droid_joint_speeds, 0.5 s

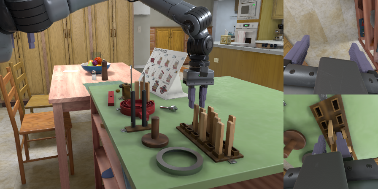R joints 115 34 109 88 57 22 125, 237 -722 115, -1 0 -100, 34 -94 0, 27. L joints 156 7 -138 120 -29 42 -162, 387 63 298, 0 0 -100, 0 -100 0, 94. Torso joints 563. Base. Camera -613 -698 380, 94 19 -27, 20 -98 0

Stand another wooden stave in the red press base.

[-0.04, 0.03, 0.05, -0.02, -0.03, -0.02, 0.01, 1.00, 0.00, 0.00, 0.00, 0.00, 0.00, 0.00, 0.00, 0.00, 0.000, 0.000, 0.000, 0.000]
